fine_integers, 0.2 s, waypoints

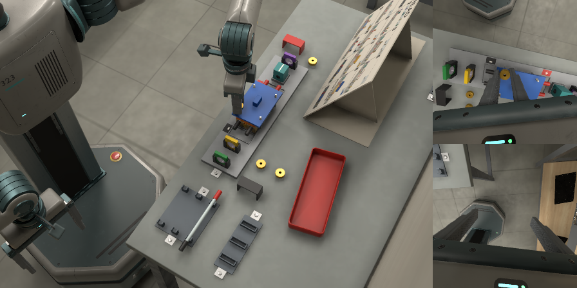R 436 -221 1024, 0 0 -100, 0 -100 0, 128. L 448 363 955, 0 0 -100, -55 84 0, 24. Base. Camera 1054 -259 2198, -39 34 -86, 72 69 -5
43635,-22103,102425,31404,-16,-39,12800,44765,36253,95548,8997,-30092,58,2355,0,0,0

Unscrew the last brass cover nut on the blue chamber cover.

43642,-22100,102438,31409,-15,-42,12800,44866,36301,95548,18304,-25524,56,1273,-4,16,1
